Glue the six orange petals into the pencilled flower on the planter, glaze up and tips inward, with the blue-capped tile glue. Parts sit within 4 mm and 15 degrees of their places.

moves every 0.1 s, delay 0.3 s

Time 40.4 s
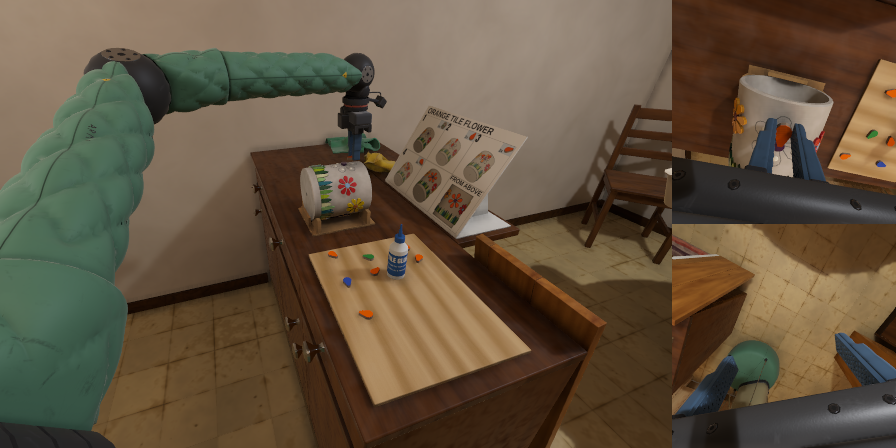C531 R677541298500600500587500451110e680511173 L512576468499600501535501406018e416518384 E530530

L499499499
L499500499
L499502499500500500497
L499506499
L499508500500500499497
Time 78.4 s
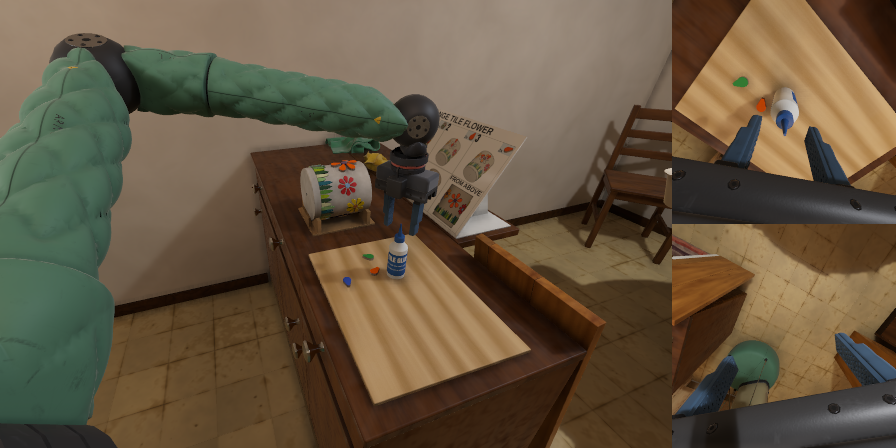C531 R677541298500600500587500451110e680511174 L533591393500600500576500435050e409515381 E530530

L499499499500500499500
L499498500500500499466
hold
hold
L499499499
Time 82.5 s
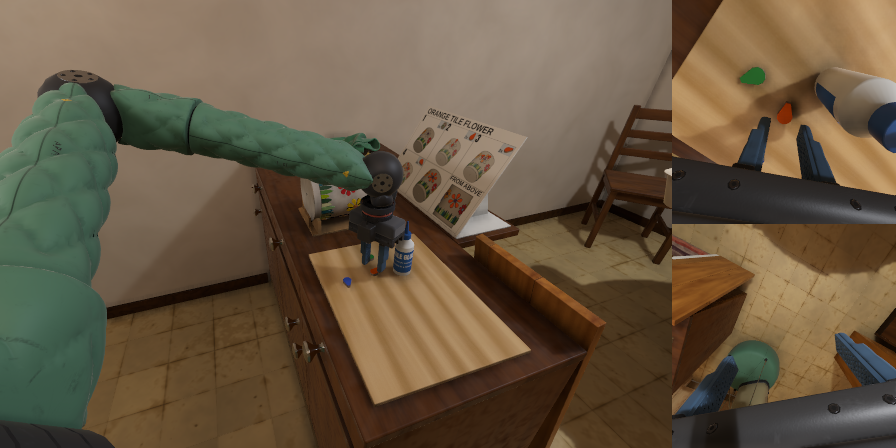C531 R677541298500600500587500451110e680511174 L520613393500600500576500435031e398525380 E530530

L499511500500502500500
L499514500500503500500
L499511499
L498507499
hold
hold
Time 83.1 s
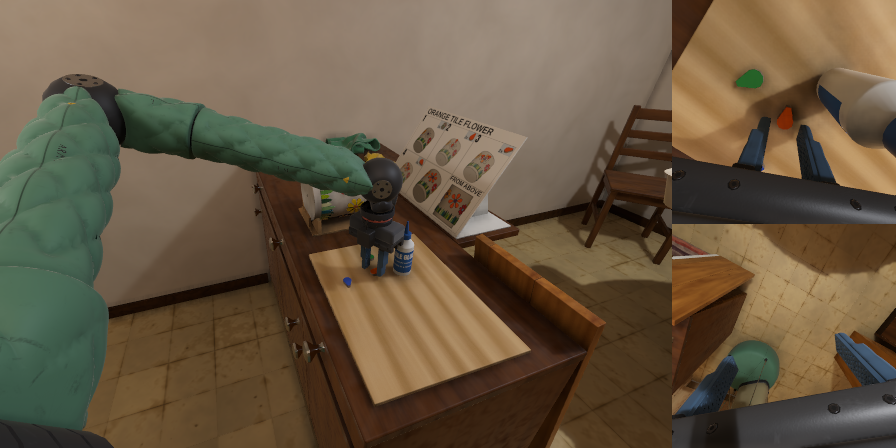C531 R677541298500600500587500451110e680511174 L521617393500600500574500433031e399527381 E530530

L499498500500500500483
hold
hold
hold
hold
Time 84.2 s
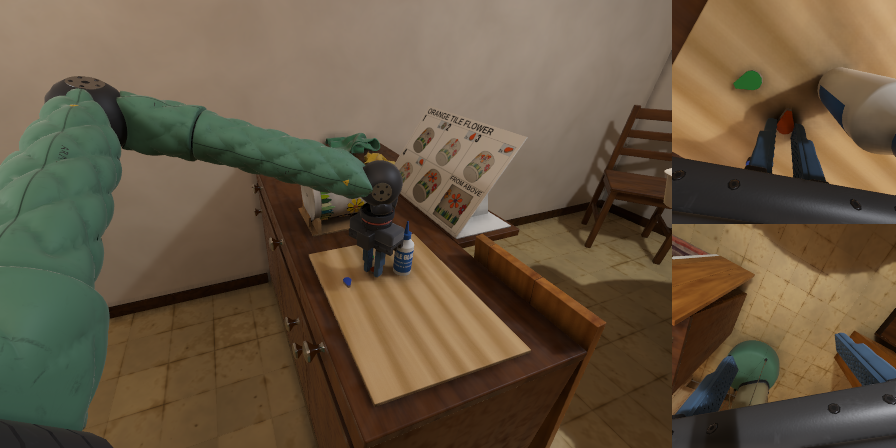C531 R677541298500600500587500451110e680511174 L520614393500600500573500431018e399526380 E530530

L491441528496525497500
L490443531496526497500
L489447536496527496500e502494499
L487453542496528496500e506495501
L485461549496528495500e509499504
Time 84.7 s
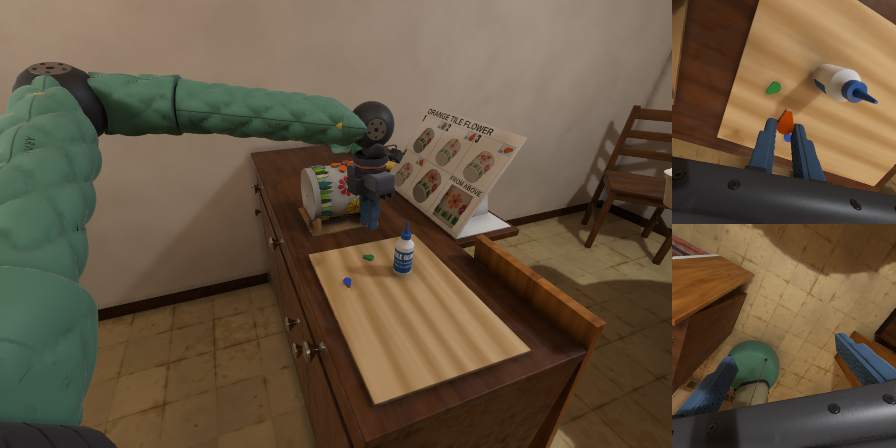C531 R677541298500600500587500451110e680511174 L517587406503600493542492409018e393522377 E530530

L483472555496528494500e513503507
L482482559497528494500
L481489562498527494500
L481495563498526493500
L482501562498526493500
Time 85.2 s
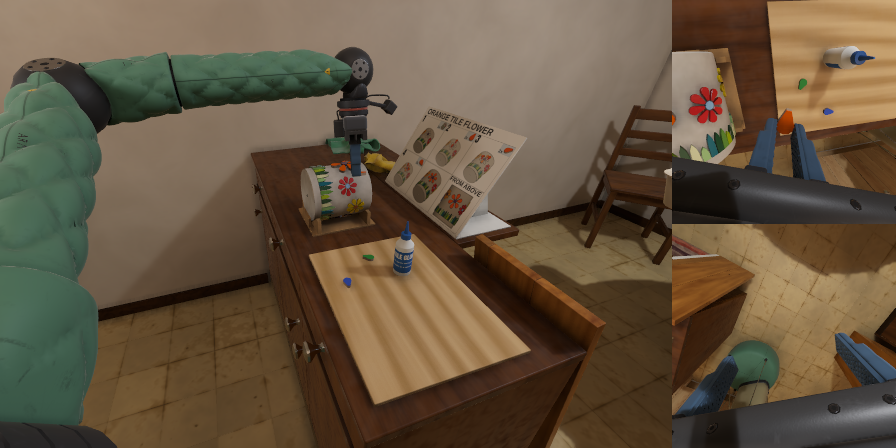C531 R677542298500600500587500451110e680511174 L509569432506598483492483402018e395521378 E530530

L481507561498526493500
L483513557499524493500e538513516
L485517549499521493500
L490519532500515495500
L495518514501507498500
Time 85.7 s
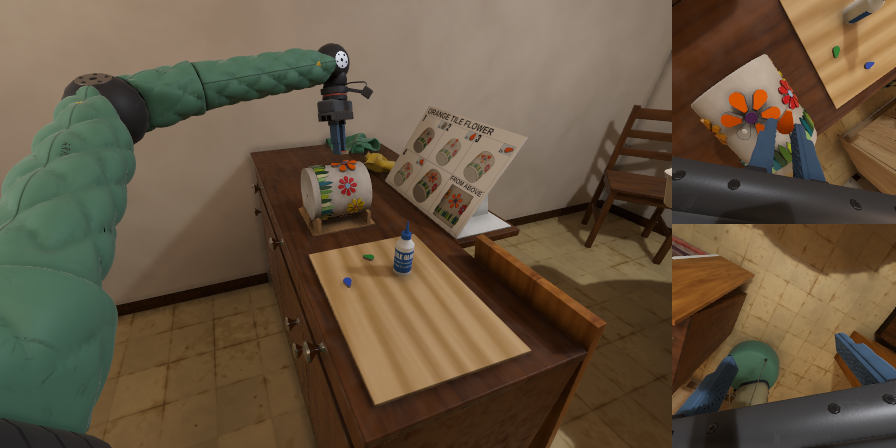C531 R677541298500600500587500451110e680511173 L500571463510596474448483416018e408528384 E530530

L498511503501503500500
hold
hold
hold
hold
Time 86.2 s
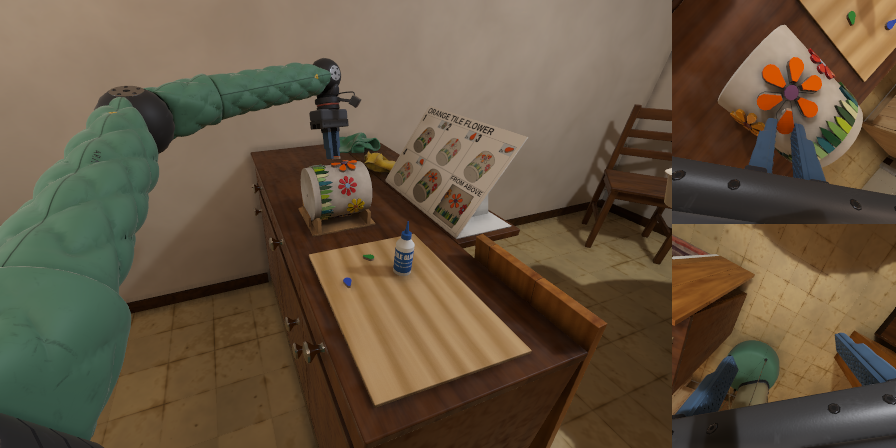C531 R677541298500600500587500451110e680511173 L497578472510596473435485425018e413531386 E530530

hold
L500499499
hold
hold
hold
L500502498
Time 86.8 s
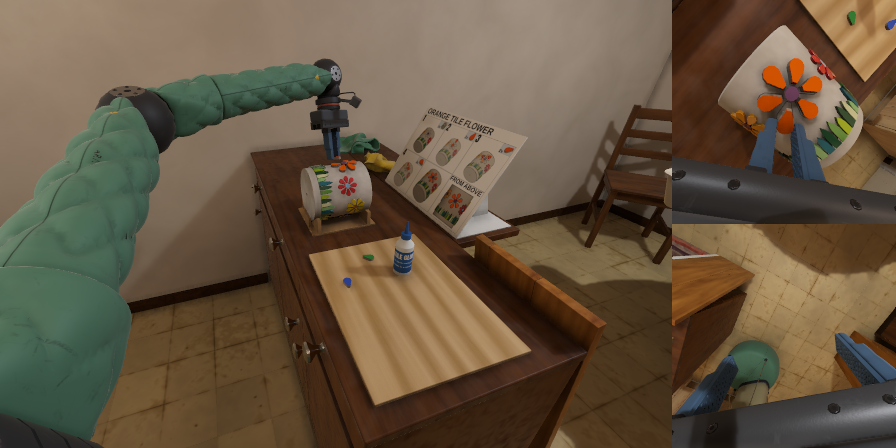C531 R677541298500600500587500451110e680511173 L497578472510596473435485425018e413531387 E530530

L500506497
L500508496
L500507497
L500504498
L500501498
hold
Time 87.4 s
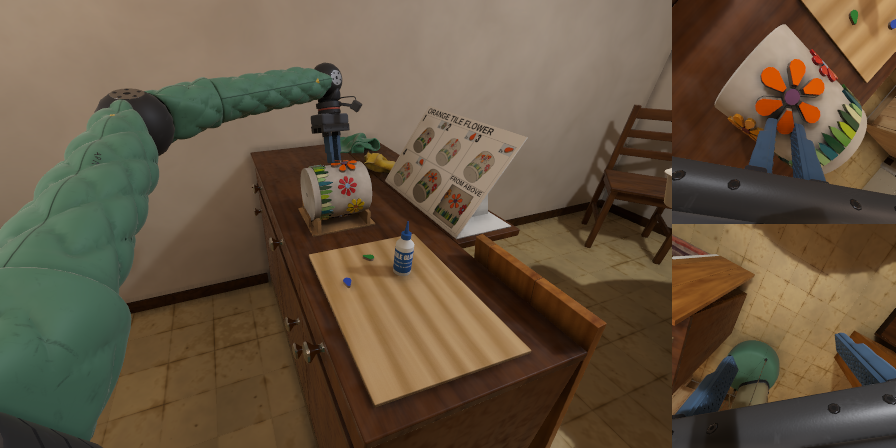C531 R677541298500600500587500451110e680511173 L498581471510596473435485425018e412533387 E530530

hold
L500500498500500500510
L500500498500500500504
hold
hold
hold
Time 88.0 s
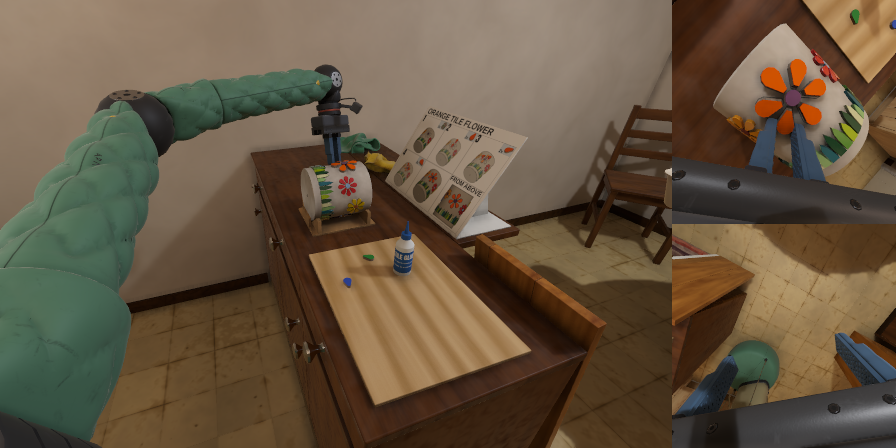C531 R677542298500600500587500451110e680511173 L498582471510596473435485425028e412533387 E530530

hold
L499494500
L498486503
L498478503502500500500
L501472500505500501500
L505464494510500503540e504479496
L510456488516500506540
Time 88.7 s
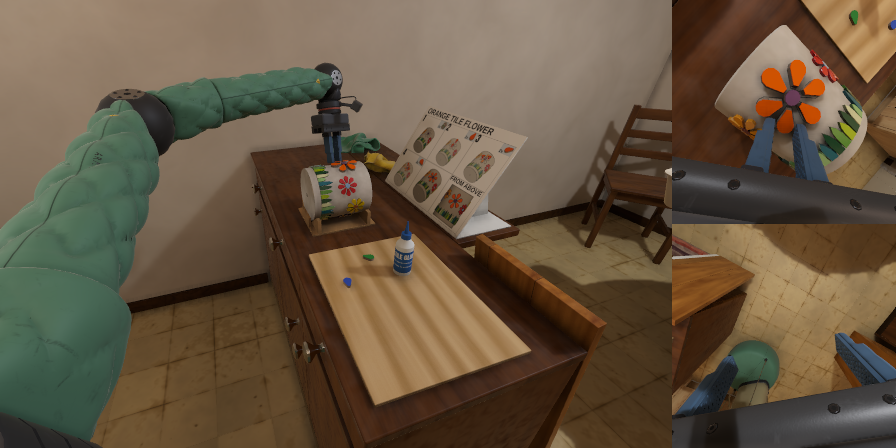C531 R677541298500600500587500451110e680511173 L498579472510596473435485425022e413531386 E530530

L511456486518500506540
L509466488514500505540
L505480494508500503540
L502491498504500501536
L499498499501500500500
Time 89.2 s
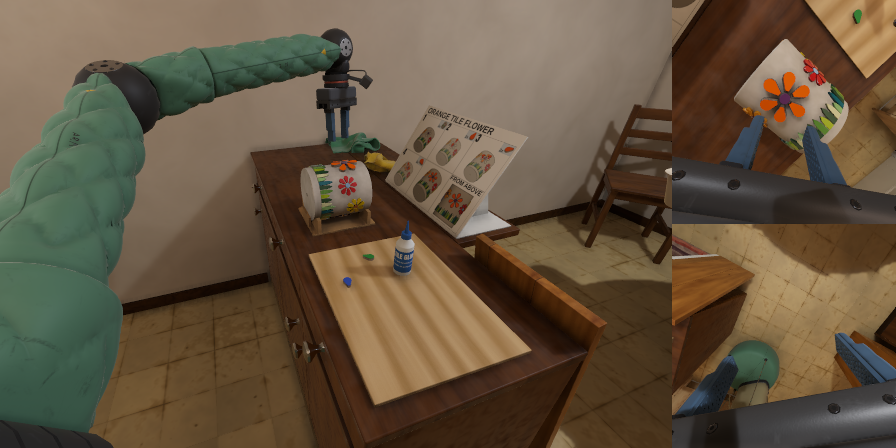C531 R677541298500600500587500451110e680511173 L502560468502600495436498423066e409519382 E530530

L498499499
hold
hold
hold
L499498499
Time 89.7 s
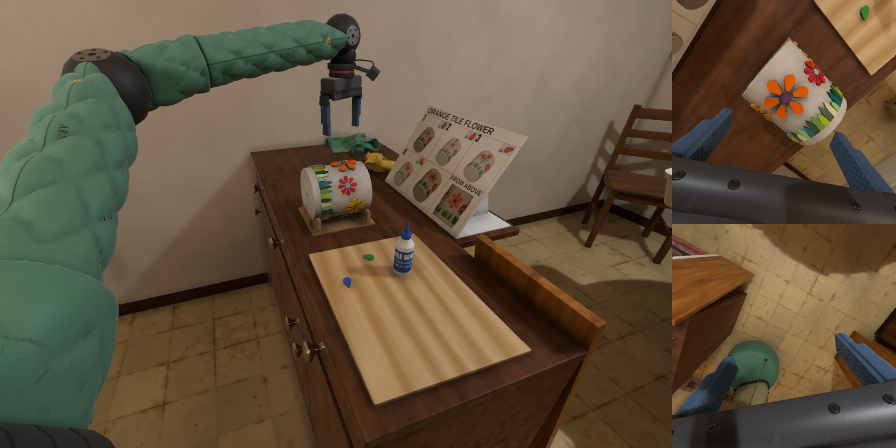C531 R677541298500600500587500451110e680511173 L503556467500600500436500423110e409518382 E530530

hold
hold
hold
hold
hold
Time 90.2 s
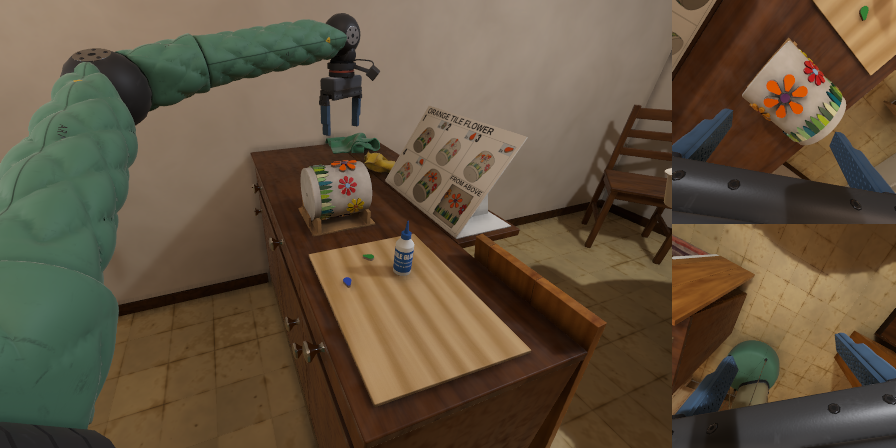C531 R677541298500600500587500451110e680511173 L503556467500600500436500423110e409518382 E530530

hold
hold
hold
hold
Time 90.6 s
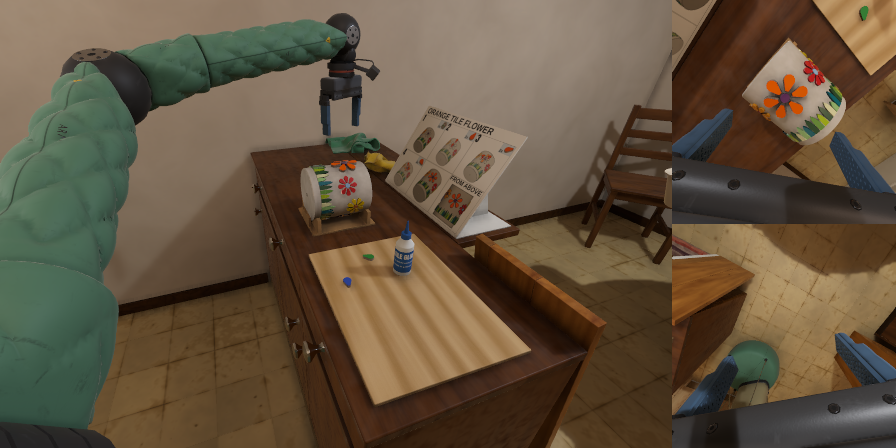C531 R677541298500600500587500451110e680511173 L503556467500600500436500423110e409518382 E530530

hold
hold
hold
hold
hold
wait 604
done
